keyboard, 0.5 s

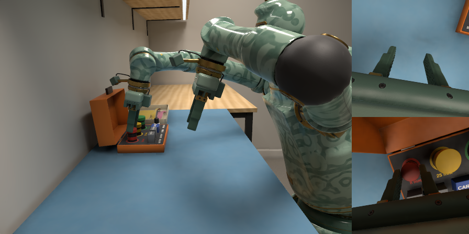R -149 232 816, -23 97 2, 10 1 99, 33. L 36 170 628, -32 95 0, 2 1 100, 53. Base. Camera 1087, -1 24 97, 100 3 0

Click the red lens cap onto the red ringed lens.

R> f6 x16
